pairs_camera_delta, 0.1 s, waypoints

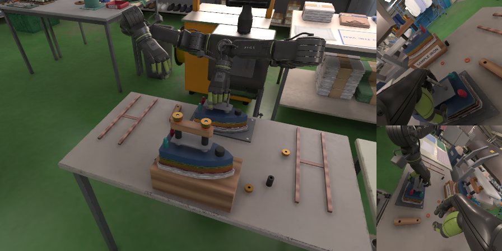R -101 -196 932, 4 74 67, 72 44 -53, 15, tips 15 32 124, 24 62 126, 6 62 125, -9 40 66, -21 39 59. L 104 -88 994, 1 77 64, 31 -61 73, 37, tips 15 -11 113, 15 -83 114, 6 -43 74, -10 -40 66, -21 -39 60. Base. Camera 667, 0 -77 -64

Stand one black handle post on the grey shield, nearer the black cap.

R: position x=+0 y=+0 z=+0 grip=-1 thumb thumb_x=+0 thumb_y=+0 thumb_z=+0 index index_x=+0 index_y=+0 index_z=+0 middle middle_x=+0 middle_y=-1 middle_z=+0 little little_x=+0 little_y=+0 little_z=+0 | L: position x=+0 y=-36 z=-31 rotation rx=+0.0 ry=-0.1 rz=+0.0 grip=+1 thumb thumb_x=+1 thumb_y=+0 thumb_z=+0 index index_x=+0 index_y=+0 index_z=+0 middle middle_x=+0 middle_y=+0 middle_z=+0 ring ring_x=+0 ring_y=+0 ring_z=+0 little little_x=+0 little_y=+0 little_z=+0 | base forward=-1 left=-1 turn_left=+0.0
